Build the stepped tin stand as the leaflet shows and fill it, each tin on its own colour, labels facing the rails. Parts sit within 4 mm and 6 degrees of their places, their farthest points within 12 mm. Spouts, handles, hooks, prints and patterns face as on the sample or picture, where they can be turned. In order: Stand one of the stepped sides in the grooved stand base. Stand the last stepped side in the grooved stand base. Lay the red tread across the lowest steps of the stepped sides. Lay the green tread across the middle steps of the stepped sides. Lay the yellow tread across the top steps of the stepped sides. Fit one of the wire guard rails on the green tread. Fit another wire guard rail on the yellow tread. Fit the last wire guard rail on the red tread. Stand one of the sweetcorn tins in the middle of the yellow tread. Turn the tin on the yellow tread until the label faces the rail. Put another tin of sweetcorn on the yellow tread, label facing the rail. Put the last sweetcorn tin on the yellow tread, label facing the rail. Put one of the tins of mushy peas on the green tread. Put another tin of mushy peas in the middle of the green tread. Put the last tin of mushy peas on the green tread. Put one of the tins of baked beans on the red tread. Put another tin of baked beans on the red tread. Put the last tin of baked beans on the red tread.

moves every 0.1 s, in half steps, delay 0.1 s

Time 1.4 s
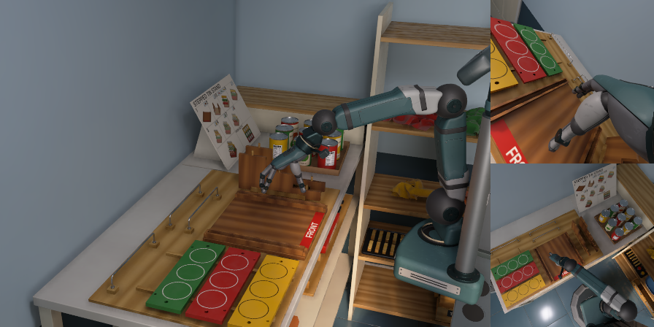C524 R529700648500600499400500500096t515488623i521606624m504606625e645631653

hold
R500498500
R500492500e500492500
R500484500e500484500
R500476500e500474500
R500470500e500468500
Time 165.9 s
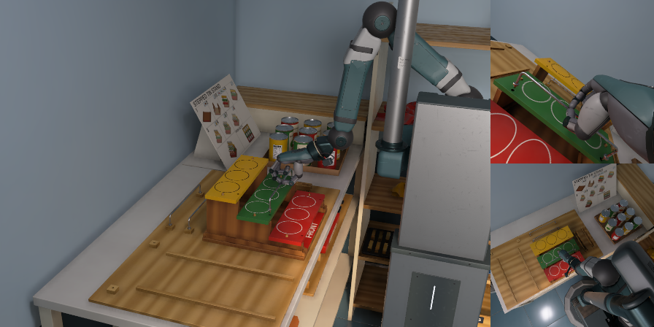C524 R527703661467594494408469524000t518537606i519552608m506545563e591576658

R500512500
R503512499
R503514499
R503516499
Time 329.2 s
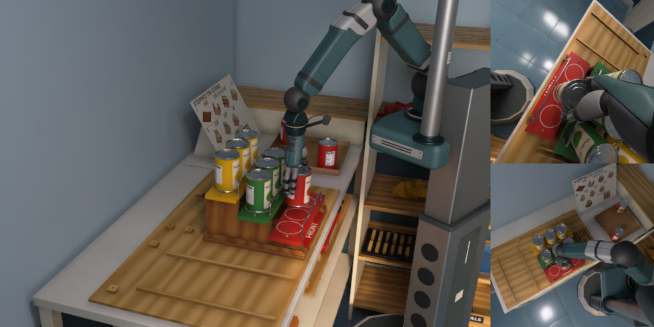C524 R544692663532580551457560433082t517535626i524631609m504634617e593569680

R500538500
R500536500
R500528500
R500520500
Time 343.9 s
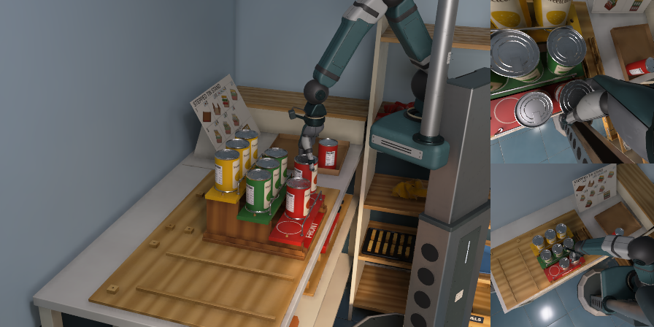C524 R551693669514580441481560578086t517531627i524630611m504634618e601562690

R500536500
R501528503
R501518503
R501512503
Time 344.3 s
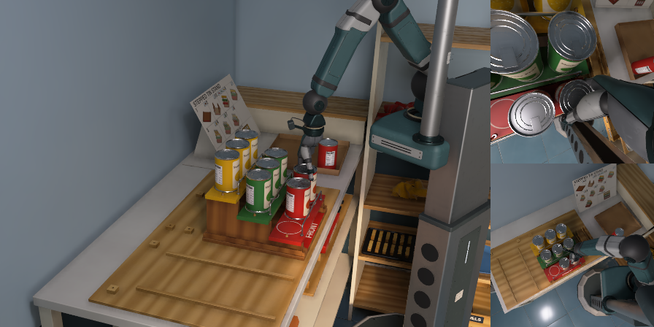C524 R551701669514580441482560578086t517531627i524630611m504634618e596565688

R500506500
hold
hold
hold
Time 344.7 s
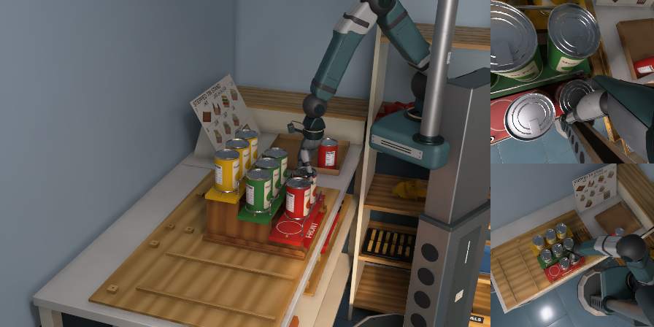C524 R551702669514580441481560578086t517531627i524630611m504634618e595566688

Rt498477500i502507494m500511492
Rt503477500i502505495
Rt508473498i503505495m500509493
Rt506468494i501506493
R500502500t500470492i501507492m500501499
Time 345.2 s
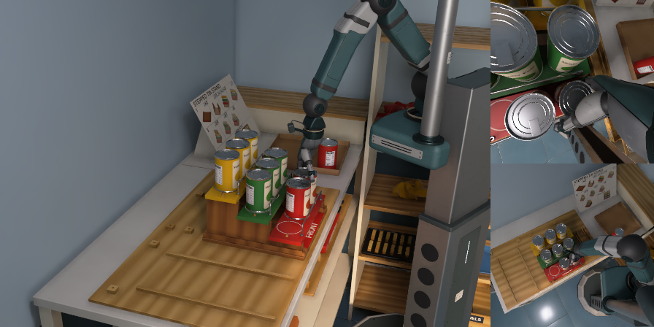C524 R551702669514580441481560578096t522506626i526635606m504645610e595566688

Rt497484496i500505495
Rt498496499
hold
Rt500502501
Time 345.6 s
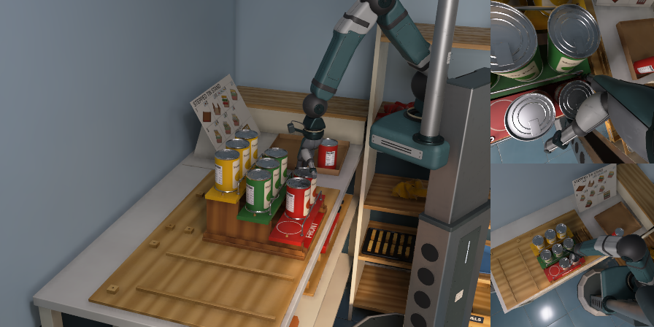C524 R551702669514580441481560578096t521484622i526642599m504645609e595566688

Rt500502501
hold
hold
R500502500
R500504500
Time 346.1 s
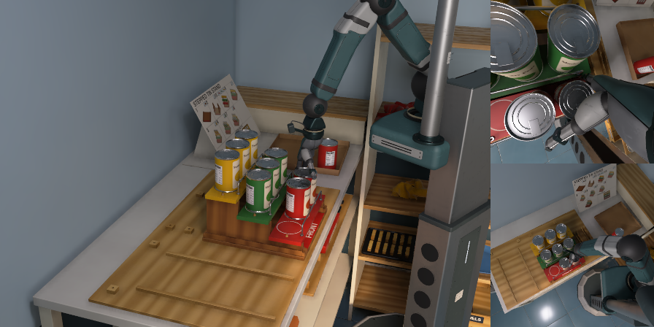C524 R551702669514580441481560578096t521487623i526641599m504645609e595566688

R500504500
hold
hold
hold
Rt498507502i498494507m500489508
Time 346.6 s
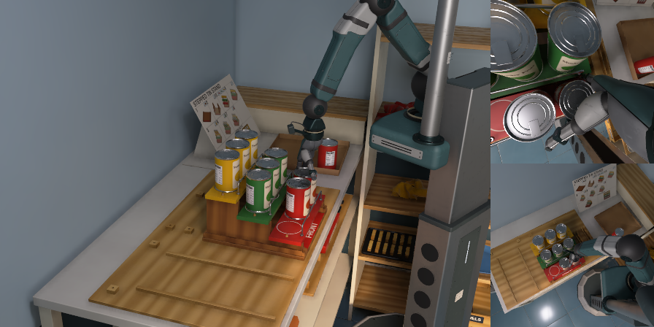C524 R551703669514580441481560578096t521487623i526641599m504645609e594566688

Rt497517504i498494506
Rt497533505i498492508m500491506
Rt499534503i498488510
Rt502534500i498487510
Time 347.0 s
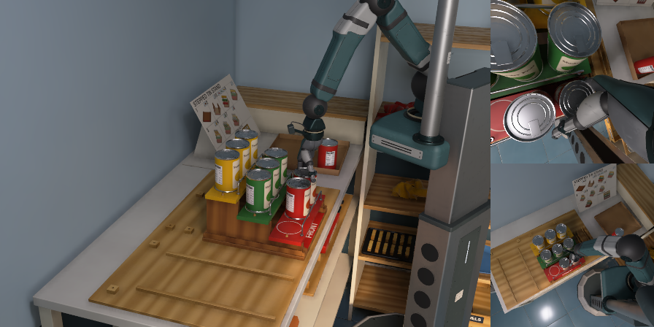C524 R551703669514580441481560578096t517516628i524631610m504634617e594566688

Rt503530496i499486509
Rt506532493i499486508
Rt505532492i499485508
Rt504531491i499487508
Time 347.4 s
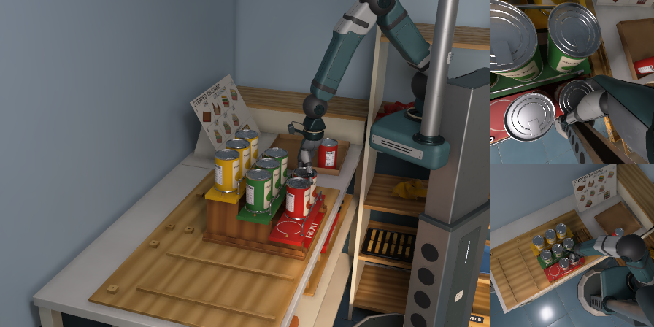C524 R551703669514580441481560578086t520530627i524627612m504634617e594566688

Ri499488507
Rt501527492i499489507
Rt500527493i499486509
hold
R501496498
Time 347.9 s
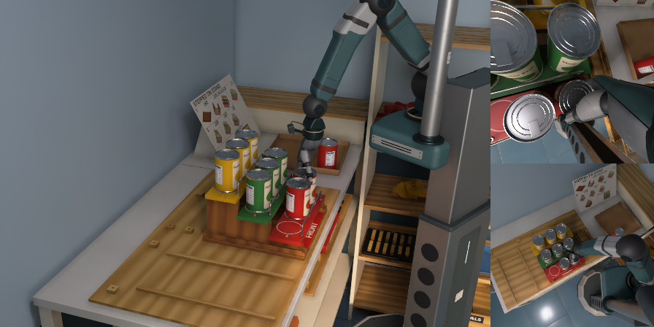C524 R551703669513580441481560578087t519529627i524628612m504634617e594566688

R500490500
R500484500
R502482501
hold
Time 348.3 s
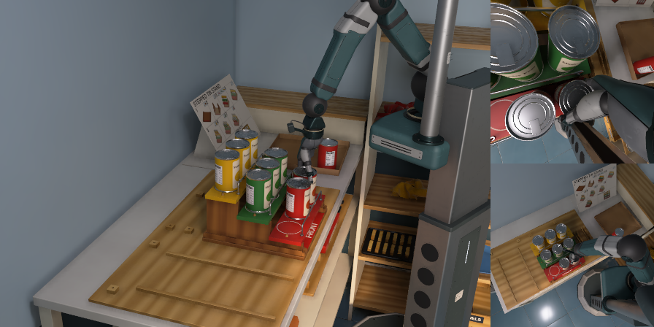C524 R551701669514580441481560578087t518529627i524628612m504634617e596565688

R499492502
hold
hold
R502502505501498498500
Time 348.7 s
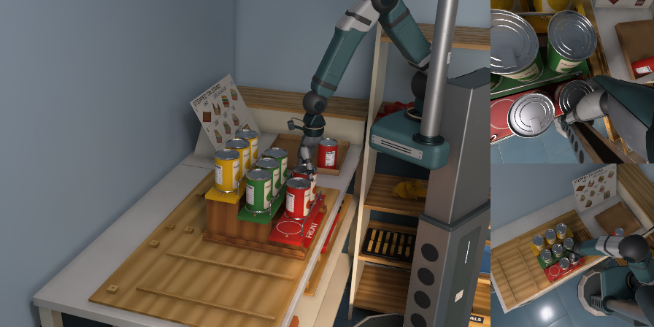C524 R551700669514580441481560578087t518529627i524628612m504634617e597564689

R502508510
R501510509500498500500
R500510504
hold
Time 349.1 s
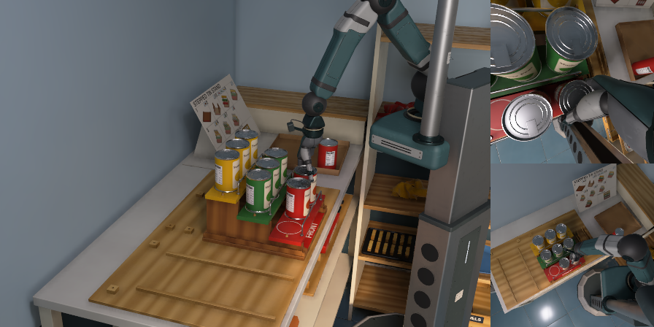C524 R551702670515580442481560578087t518529627i524628612m504634617e595566689

hold
hold
Rt497478499i502507494m500510493
Rt501477499i502505495
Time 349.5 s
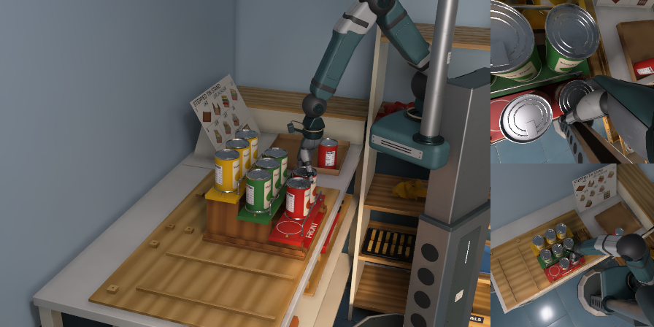C524 R551702670515580442481560578091t518527627i524628612m504636616e595566689

Rt506473498i503505495m500509494
R503502499t505468494i502505495
Rt501472493i501506495
R500502500t498480494i499506495
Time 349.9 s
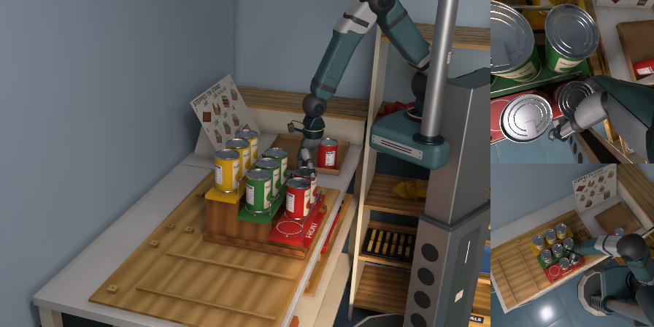C524 R551702670515580442481560577096t522488623i526633608m504645610e595566689

Rt498489496i499505495
Rt499498500i500505495
Rt500504502i501505495
Rt500506503i501505495
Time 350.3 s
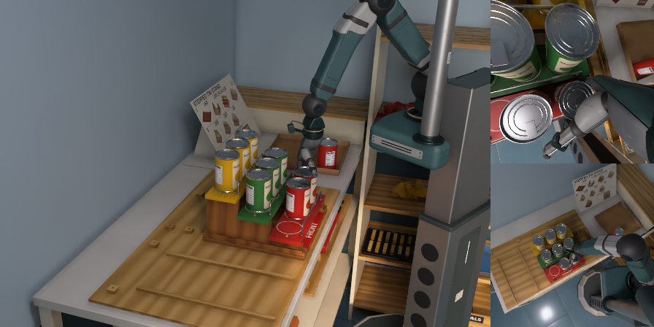C524 R551702670515580442481560577096t520480620i526639603m504645610e594566689

Rt501506502i500504495
hold
R500494500i500503497
R500472500i501504496
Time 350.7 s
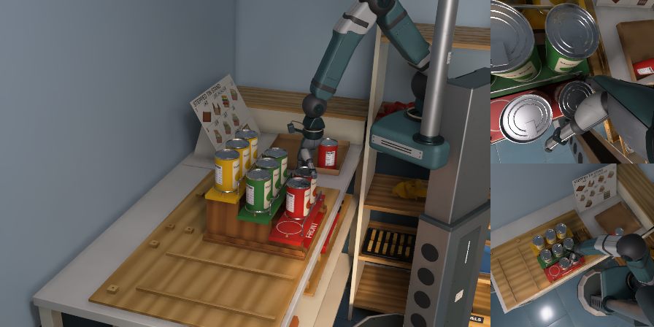C524 R551702670515580442481560577096t521486622i526641600m504645610e595566689

R502446505500502500500t500501501i501503497
R506432522500510500500
R511438541500522500500
R512460555500530500500i500498502
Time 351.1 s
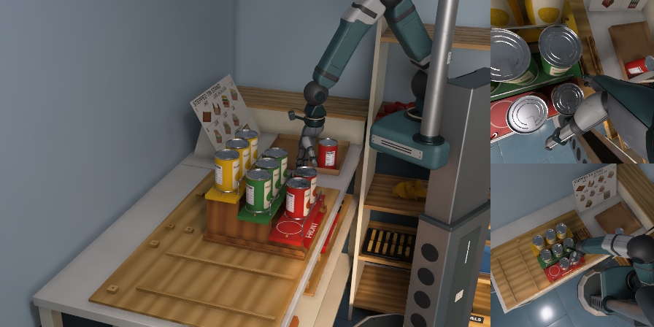C524 R552690674510580441487560579096t521487623i527644597m504645610e605559693

R515482563500536500500
R514496564500538500500
R516500565501538498500
R518504566501536498500
